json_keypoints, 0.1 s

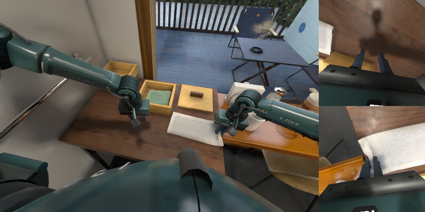R 451 -191 22, 1 9 -100, 7 99 9, 10. L 416 173 70, 17 3 -99, -17 99 0, 40. Base. Head 11 49. Camera 106 15 534, 65 13 -75, 20 -98 0
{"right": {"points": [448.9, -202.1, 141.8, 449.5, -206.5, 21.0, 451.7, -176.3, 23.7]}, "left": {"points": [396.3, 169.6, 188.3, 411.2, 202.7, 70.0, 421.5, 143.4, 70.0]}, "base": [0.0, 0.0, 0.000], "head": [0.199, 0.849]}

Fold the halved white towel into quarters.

{"right": {"points": [451.0, -184.7, 172.0, 451.6, -186.1, 51.4, 453.4, -160.8, 53.8]}, "left": {"points": [396.2, 169.5, 188.5, 411.1, 202.6, 70.2, 421.4, 143.3, 70.2]}, "base": [-0.1, -0.1, 0.000], "head": [0.201, 0.848]}
